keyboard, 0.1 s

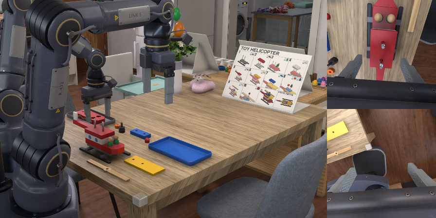R -17 336 1124, 0 100 0, 50 0 -87, 110. L -249 551 1544, 1 100 0, -70 0 -72, 81. Base. Camera 693, 0 32 95, 100 0 0

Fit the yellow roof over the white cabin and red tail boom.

L> d16 f4 s13 x4
